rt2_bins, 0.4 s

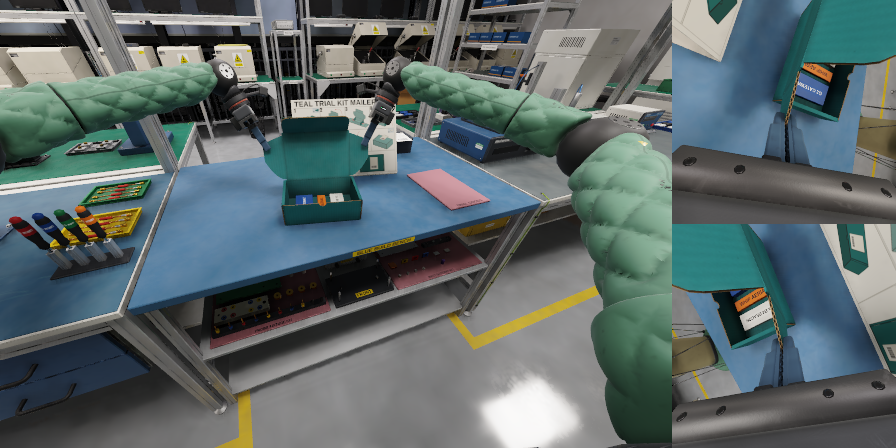R 899 -214 185, -16 45 -88, 95 -18 -26, 2. L 904 105 185, -19 -45 -87, -96 -10 26, 2. Base. Head -8 38. Camera 151 -12 455, 77 -11 -63, -14 -99 0

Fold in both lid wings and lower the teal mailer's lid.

0 109 136 132 108 116 42 255 107 121 133 148 116 216 254 128 128 128 128 128
